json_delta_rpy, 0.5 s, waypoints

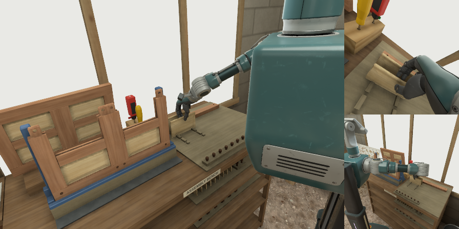R 507 -436 104, 8 -2 -100, 91 -41 8, 18, tips 15 31 125, 24 63 125, 6 63 125, -10 40 66, -21 39 60. Base. Camera 69 388 567, 47 -77 -43, -87 -49 -8

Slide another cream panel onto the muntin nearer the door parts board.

{"arm": {"position": {"x": -0.7, "y": -0.4, "z": -2.3}, "grip": 0.09, "thumb": {"thumb_x": 0.0, "thumb_y": 6.0, "thumb_z": 0.0}, "index": {"index_x": 0.0, "index_y": -5.0, "index_z": 0.0}, "middle": {"middle_x": 0.0, "middle_y": -5.0, "middle_z": 0.0}, "ring": {"ring_x": 0.0, "ring_y": 0.0, "ring_z": 0.2}, "little": {"little_x": 0.7, "little_y": 0.1, "little_z": -0.5}}}
